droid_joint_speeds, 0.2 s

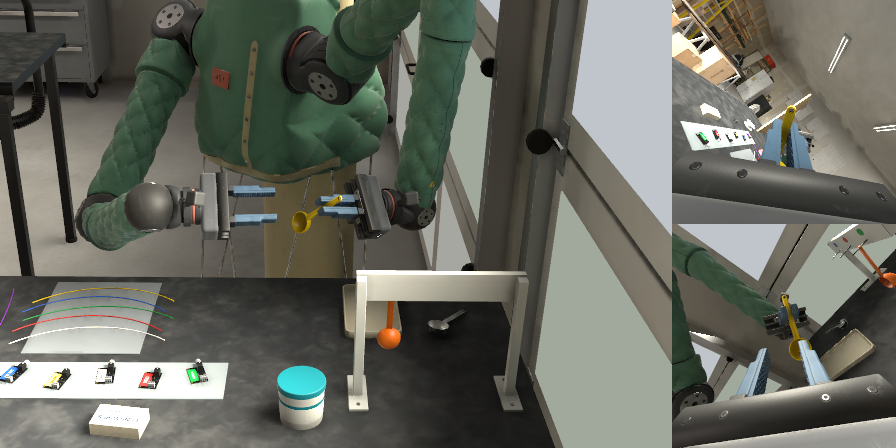R joints 49 -11 -52 84 -65 75 -16, 544 439 244, -73 68 -4, 52 52 -68, 40. L joints 155 41 133 138 101 100 -140, 500 530 252, 91 -33 25, -40 -61 69, 9. Torso joints 611. Camera 1632 1374 900, -73 -53 -43, -59 80 2

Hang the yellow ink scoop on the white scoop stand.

[0.06, 0.11, 0.10, -0.05, 0.11, 0.14, -0.05, 0.64, -0.04, -0.10, -0.26, -0.07, 0.32, -0.11, -0.15, 1.00, 0.000]
